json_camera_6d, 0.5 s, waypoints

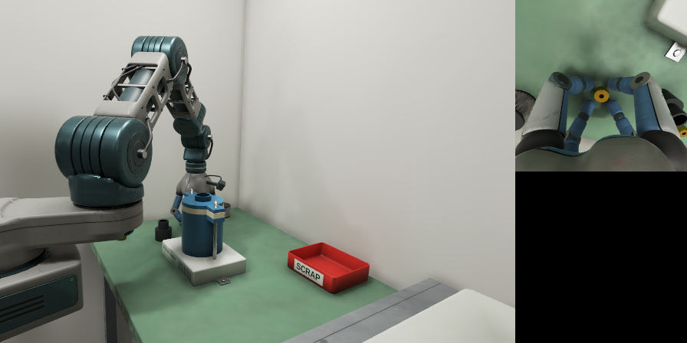R -186 156 1030, -4 98 19, -98 -1 -19, 39, tips 0 -29 158, 29 0 158, 0 29 157, -29 0 157. Base. Camera 375, 5 -98 -19
{"arm": {"position": [-0.186, 0.156, 1.030], "rotation": [0.188, 0.193, -0.963, -0.981, -0.007, -0.193], "gripper": 0.039, "thumb": [0.000, -0.029, 0.158], "index": [0.029, 0.000, 0.158], "middle": [0.000, 0.029, 0.157], "ring": [-0.029, 0.000, 0.157]}, "base": [0.000, 0.000, 0.000]}

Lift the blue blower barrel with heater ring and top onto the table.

{"arm": {"position": [-0.171, 0.017, 0.966], "rotation": [0.122, 0.190, -0.974, -0.991, -0.022, -0.129], "gripper": 0.112, "thumb": [0.000, -0.066, 0.158], "index": [0.065, 0.000, 0.158], "middle": [0.000, 0.065, 0.157], "ring": [-0.065, 0.000, 0.158]}, "base": [0.000, 0.000, 0.000]}
